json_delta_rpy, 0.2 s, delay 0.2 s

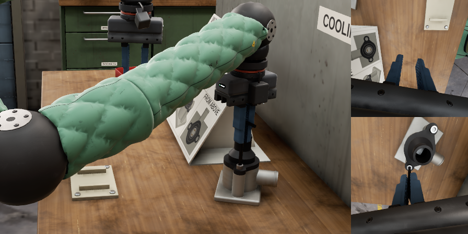R 765 -438 138, 0 -1 -100, 95 30 0, 6. L 599 -220 203, 0 0 -100, -96 26 0, 26. Base. Camera 367 -1386 543, 25 90 -34, 97 -26 4

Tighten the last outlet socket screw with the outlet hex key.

{"right": {"position": {"x": 0.5, "y": -0.6, "z": 1.3}, "grip": 0.00}}
